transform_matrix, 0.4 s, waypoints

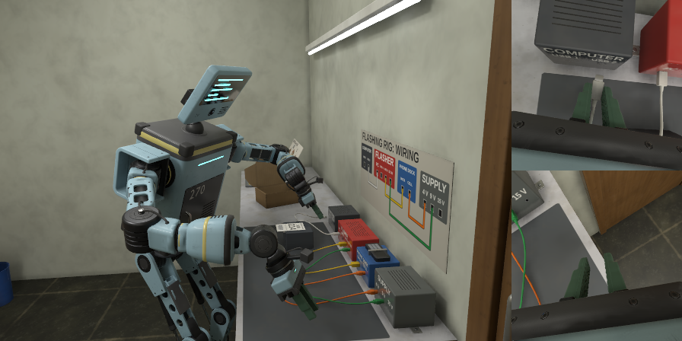R 668 -376 105, 54 9 -84, 15 -99 -1, 23. L 466 344 76, 47 21 -86, 38 -92 -1, 16. Base. Camera 931 -1127 647, -45 86 -23, 89 45 -6
right matrix: 0.829 0.154 0.538 0.668 0.126 -0.988 0.089 -0.376 0.545 -0.005 -0.838 0.105; gripper: 0.023
left matrix: 0.794 0.383 0.471 0.466 0.324 -0.924 0.205 0.344 0.514 -0.010 -0.858 0.076; gripper: 0.016
base: 0.000 0.000 0.000

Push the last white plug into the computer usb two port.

right matrix: 0.828 0.154 0.539 0.667 0.126 -0.988 0.089 -0.376 0.546 -0.006 -0.838 0.105
left matrix: 0.750 0.484 0.451 0.474 0.413 -0.875 0.252 0.338 0.517 -0.003 -0.856 0.047; gripper: 0.000
